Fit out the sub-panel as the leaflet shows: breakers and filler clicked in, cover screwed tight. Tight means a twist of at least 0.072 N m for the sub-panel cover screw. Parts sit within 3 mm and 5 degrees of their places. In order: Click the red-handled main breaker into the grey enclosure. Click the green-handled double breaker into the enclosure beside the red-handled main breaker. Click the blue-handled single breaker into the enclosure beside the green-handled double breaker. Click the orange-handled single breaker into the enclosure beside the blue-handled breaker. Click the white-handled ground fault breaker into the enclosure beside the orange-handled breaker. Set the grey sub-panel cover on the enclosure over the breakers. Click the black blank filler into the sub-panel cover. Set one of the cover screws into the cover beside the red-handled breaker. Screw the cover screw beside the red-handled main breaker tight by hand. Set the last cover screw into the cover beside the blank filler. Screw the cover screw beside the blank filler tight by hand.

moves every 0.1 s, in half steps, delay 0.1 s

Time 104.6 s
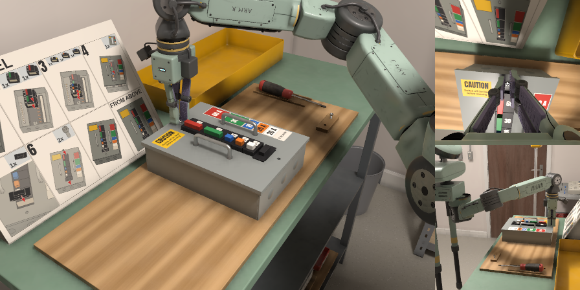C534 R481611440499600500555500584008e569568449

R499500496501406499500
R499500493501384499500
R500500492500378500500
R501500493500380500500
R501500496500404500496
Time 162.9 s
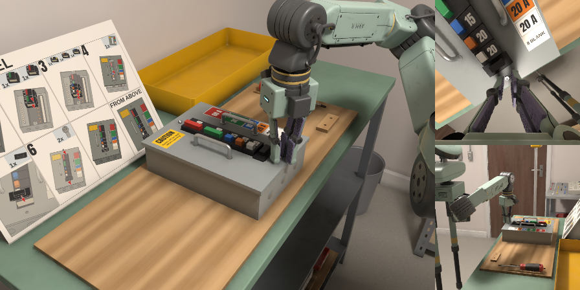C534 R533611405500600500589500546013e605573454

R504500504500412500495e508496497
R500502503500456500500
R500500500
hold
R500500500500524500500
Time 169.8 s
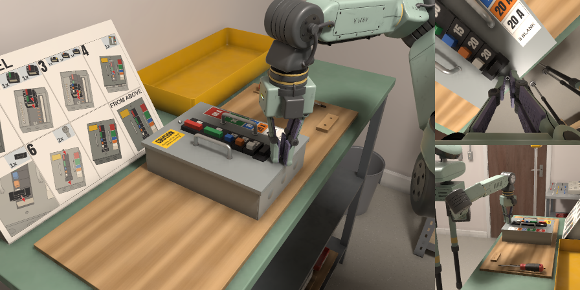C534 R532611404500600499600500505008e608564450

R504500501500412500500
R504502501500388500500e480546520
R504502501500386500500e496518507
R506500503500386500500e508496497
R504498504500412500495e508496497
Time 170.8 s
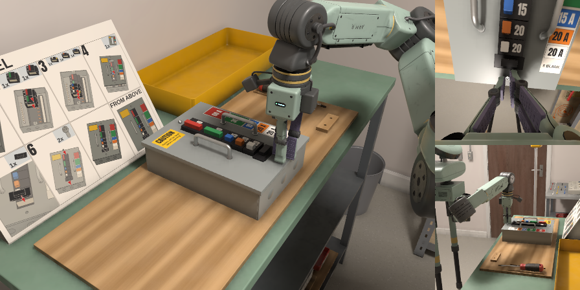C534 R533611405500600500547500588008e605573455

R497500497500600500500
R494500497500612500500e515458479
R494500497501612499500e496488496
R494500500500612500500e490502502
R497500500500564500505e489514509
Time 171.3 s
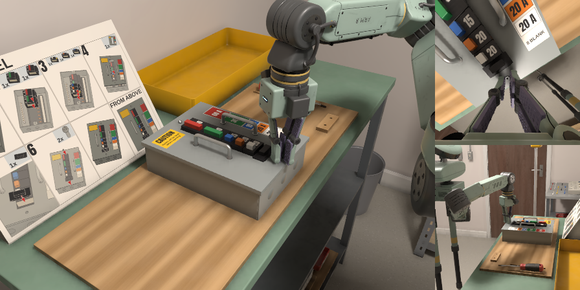C534 R532611405500600500597500524008e609564450

R500500500500478500500
R504500501500412500500
R506500503500388500500e480546520
R506500503500386500500e494518506
R506500503500388500500e504506501
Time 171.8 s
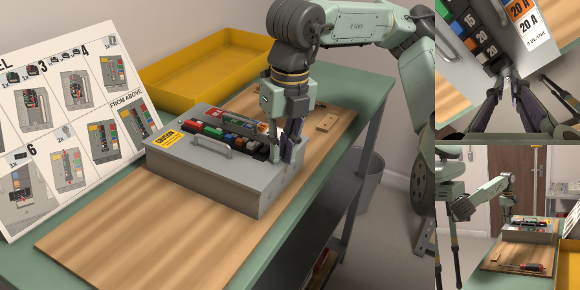C534 R532611405500600500589500545013e605573454

R503500503500412500495e507498499
R501500501500454500500
hold
R500500500
R500500500500524500500
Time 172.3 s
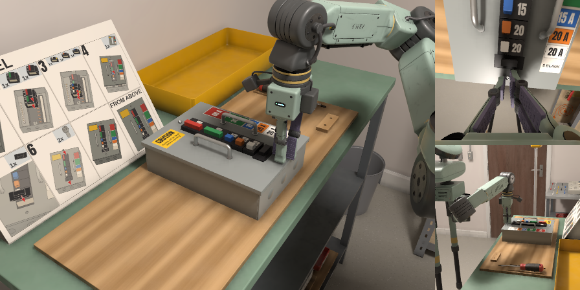C534 R533611405500600500547500588009e605573454

R497500497500568500500
R496500496500602500500e524444473
R494500497500612500500e514460480
R493500499500614500500e499484493
R494500500500612500500e492500500
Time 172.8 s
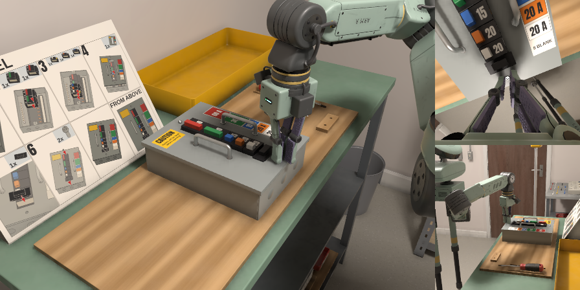C534 R532611405500600500590500543009e609564450

R497500500500562500504
R501500501500476500500e482536519
R504500501500412500500
R504502501500388500500e476552524
R504502501501386501500e499514504
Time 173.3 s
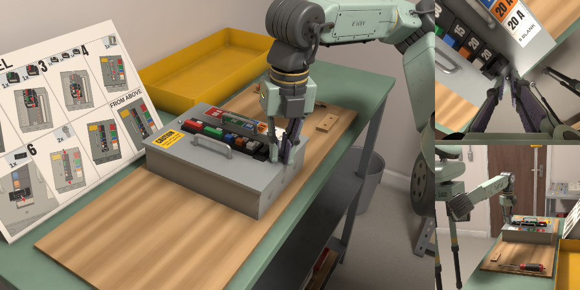C534 R532611405500600500597500526013e605571454

R506500503501390501500e507500499
R504498504500414500496e508496497
R500500503500456500500
R500500500500488500500
hold
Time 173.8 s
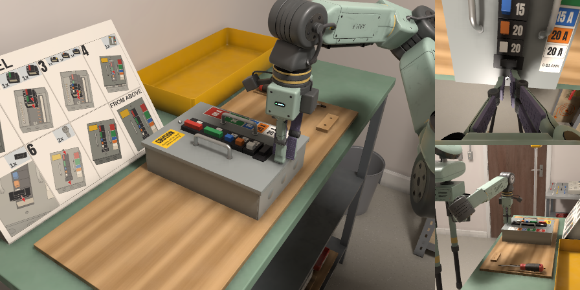C534 R533611405500600500548500588009e606573454

R500500500500524500500
R497500497500568500500
R497500497500600500500e522444472
R494500497500612500500e513460479
R494500497500614500500e499484493
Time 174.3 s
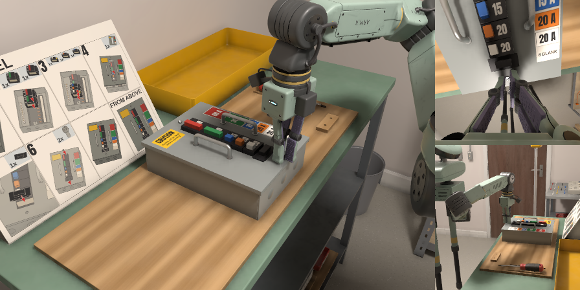C534 R533611405500600500579500561008e609566451

R494500500500612500500e493498501
R497500500500564500504e490510507
R500500500500476500500
R504500501500412500500
R506500503500390500500e479550521
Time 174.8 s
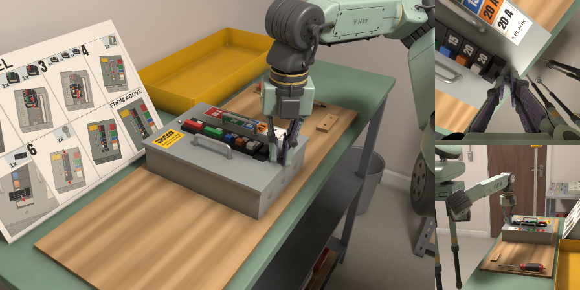C534 R532611405500600500600500507013e607567452

R506500503500386500500e490528510
R506500503500386500500e503504500
R503500503500410500500e510490496
R501500501500456500500
hold
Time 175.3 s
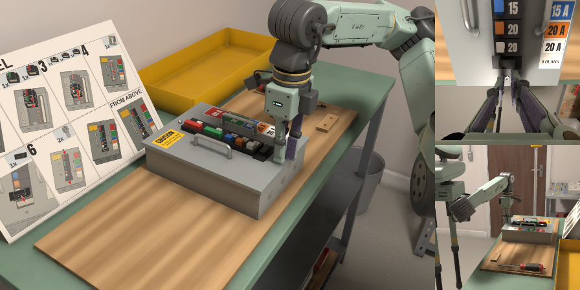C534 R533611405500600500552500586013e606573454

hold
hold
hold
R500500500500500500496
hold
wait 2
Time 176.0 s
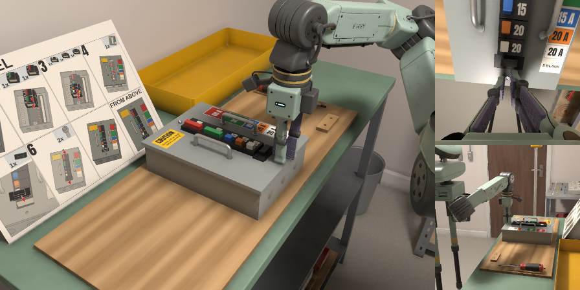C534 R533611405500600500548500588009e606573454

R500500500500524500500
R497500497500568500500
R497500497501600499500e522442472
R494500497500612500500e508468483
R494500497500612500500e497488494
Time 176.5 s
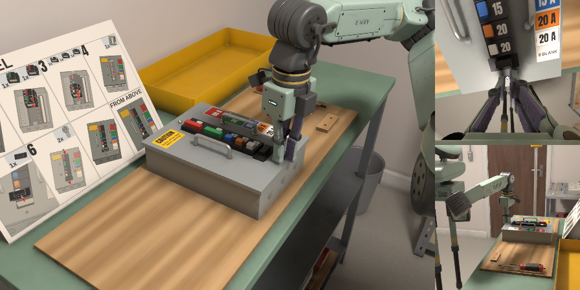C534 R533611405500600500579500562008e609565451

R494500500500610500500e496496499
R497500500500564500504e494504503
R500500500500478500500
R504500501500414500500
R506500503500392500500e480550523
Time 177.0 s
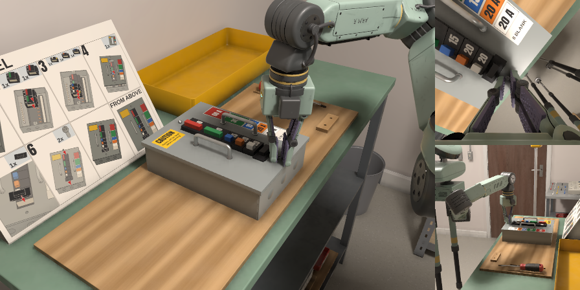C534 R532611405500600500600500508013e607566451

R506500503500388500500e493530513
R506500503500386500500e504506501
R503500503500414500496e511488494
R501500501500458500500
R500500500500488500500
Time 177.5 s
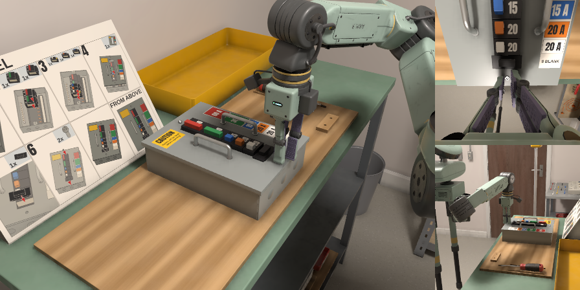C534 R533611405500600500552500585011e606572454

hold
R500500500500524500500
R499500499500568500500
R497500497500600500500e522446472
R494500497501612499500e508468486
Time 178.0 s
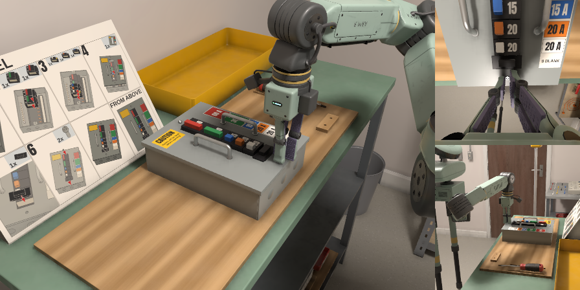C534 R533611405500600500565500576009e608568452

R494500497500614500500e497488494
R493500499500614500500e493498501
R497500500500564500504e486520511
R500500500500476500500
R504500501500412500500
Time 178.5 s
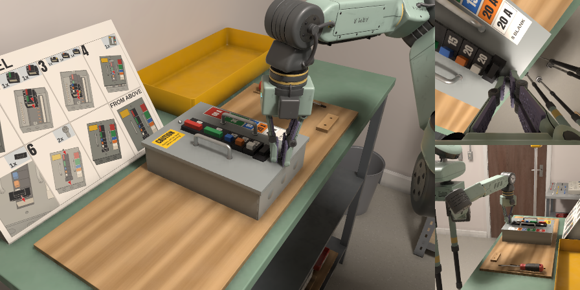C534 R532611405500600500600500497009e608565451

R506500503500392500500e483540517
R506500503500388500500e501512504
R506500503500388500500e507498499
R503500503500412500496e504502501
R500502503500456500500
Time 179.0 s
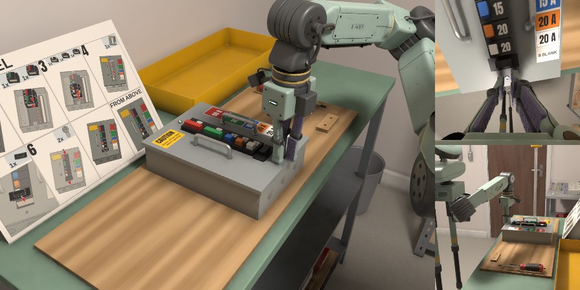C534 R533611405500600500564500577013e605573454

R500500500
hold
R500500500500526500500
R499500499500568500500
R497500497500600500500
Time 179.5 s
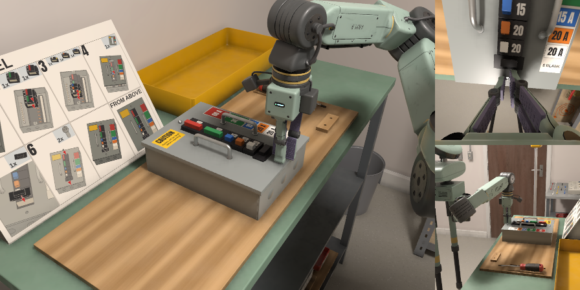C534 R533611405500600500553500585008e606573454

R496500496500612500500e518454476
R494498497500612500500e500484492
R493498499500612500500e489502503
R496498499500566500504e485516510
R500498500500476500500
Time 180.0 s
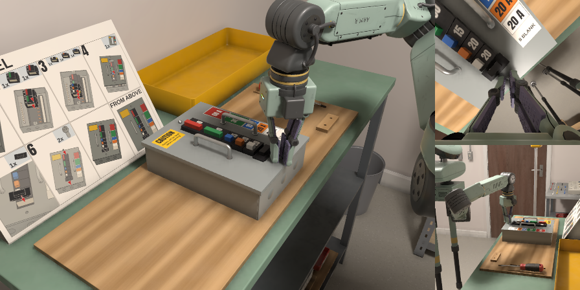C534 R532611405500600500600500504008e609564450

R504500501500412500500
R506502503500388500500e480546520
R506502503500388500500e497518506
R506500503500390500500e508496497
R503500503500412500496e507496499
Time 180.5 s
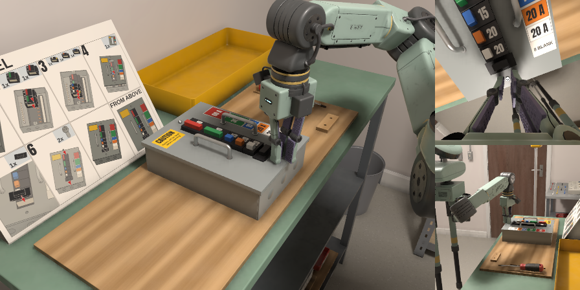C534 R533611405500600500578500563013e605574455

R501500501500458500500
hold
hold
R500500500500524500500
R499500499500568500500
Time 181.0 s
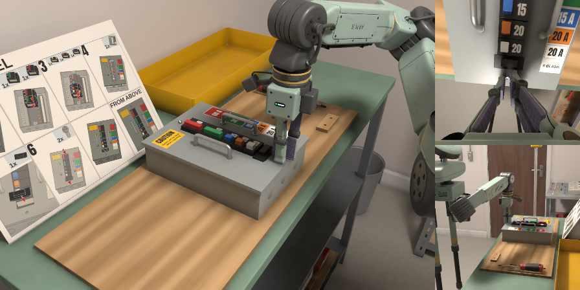C534 R533611405500600500548500588008e605573455

R497500497500600500500
R496500496501610499500e511460480
R494500497501612499500e496490496
R493500499500614500500e492502503
R497498500500564500504e492512509
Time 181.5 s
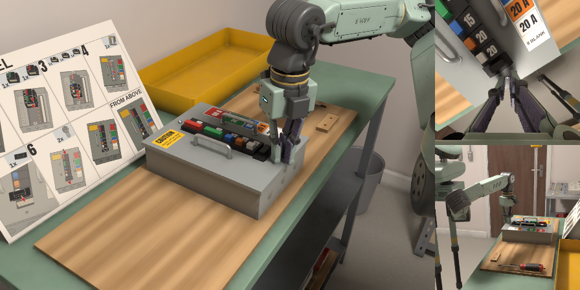C534 R532612405500600500597500525008e609564450

R500498500500476500500
R504498501500414500500
R506500503499390501500e482546519
R506500503500388500500e499518507
R504500504500386500500e503508503
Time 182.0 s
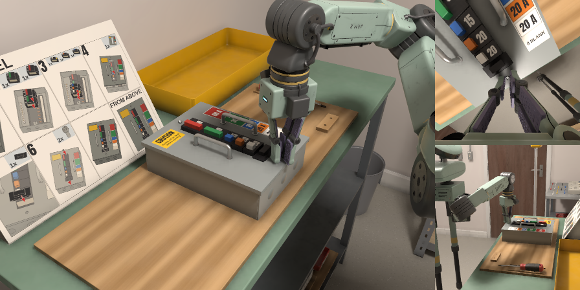C534 R532611405500600500590500545009e605573454

R503500503500410500500e507498499
R501500501500456500500
hold
hold
hold
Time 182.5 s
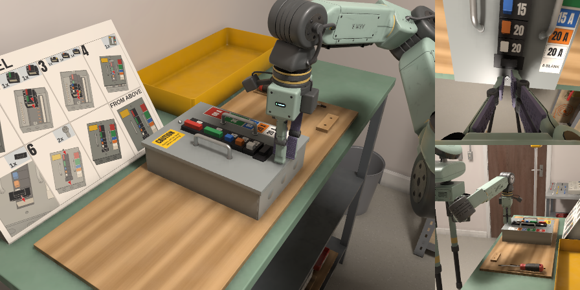C534 R533611405500600500547500588013e605573454

hold
R500500500500500500496
hold
hold
hold
R500500500500526500500
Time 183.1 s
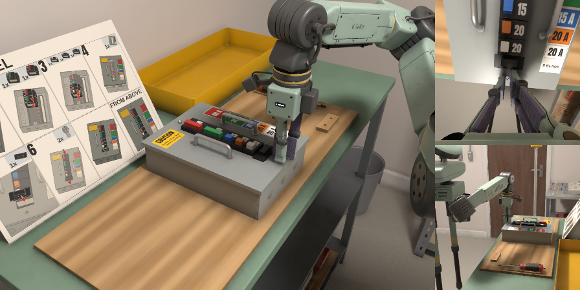C534 R533611405500600500547500588008e605573454

R497500497500568500500
R497500497500598500500e522448474
R494500497500610500500e513462482
R494500497500614500500e501480490
R493500499500612500500e496494499
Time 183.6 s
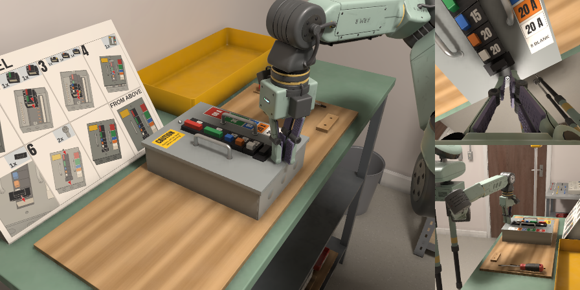C534 R532611405500600500594500535008e609565450

R497500500500562500504e490512507
R501500501500476500500
R504500501500414500500e468564530
R504500501500390500500e478550523
R504502501500390500500e499512504
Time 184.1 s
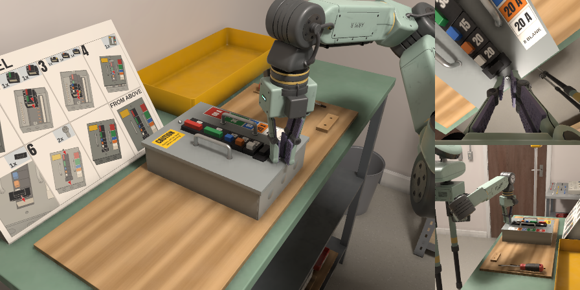C534 R532611405500600500593500536013e605571454

R506500503500388500500e507500499
R504500504500414500496e508496497
R500500503500456500500
R500500500
hold
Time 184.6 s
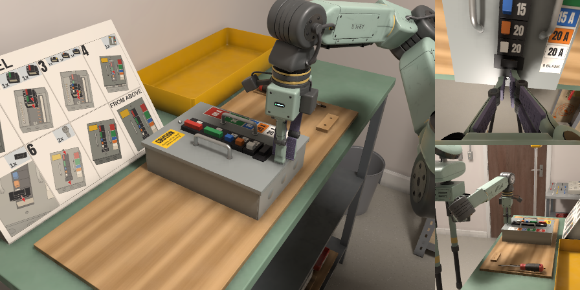C534 R533612405500600500548500588009e606573454

R500500500500524500500
R500500497500566500500
R497500497500598500500e524446473
R496500496500612500500e514460480
R494498497500612500500e499486493
